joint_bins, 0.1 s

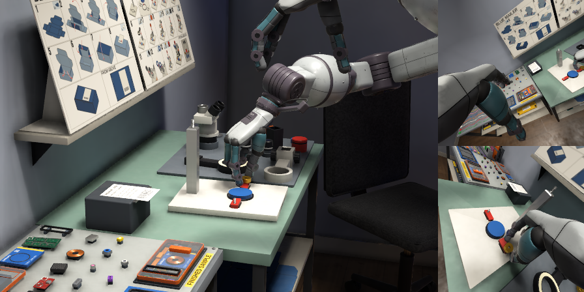R joints 89 35 -70 104 49 -64 28, 747 5 49, 0 0 -100, 79 61 0, 9, tips 5 38 153, 39 81 157, 9 55 88. L joints 95 87 -34 123 85 -86 35, 567 444 426, 0 0 -100, -100 0 0, 119, tips 22 14 152, 30 -130 154, 6 -130 154. Torso joints 411. Base. Camera 435 1716 662, 21 -93 -30, -98 -22 1

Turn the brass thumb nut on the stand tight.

128 128 128 128 129 129 127 0 130 131 129 126 125 128 128 128 128 128 128 128 128 128 128 128 255 128 128 128 128 128 128 128 128 128 128 128 128 128
